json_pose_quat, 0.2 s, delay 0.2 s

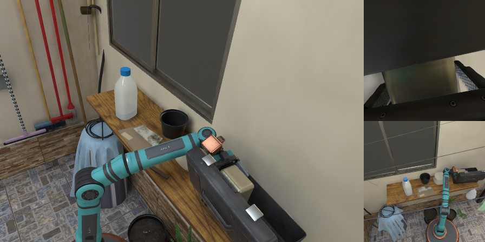R 124 -645 1365, -79 -58 -19, 59 -81 0, 110. Camera -569 -416 2133, 80 2 -60, 11 -99 11
{"arm": {"position": [0.124, -0.645, 1.365], "rotation": [0.200, 0.733, 0.240, -0.604], "gripper": 0.110}}

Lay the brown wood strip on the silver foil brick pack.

{"arm": {"position": [0.125, -0.642, 1.365], "rotation": [0.200, 0.734, 0.240, -0.604]}}
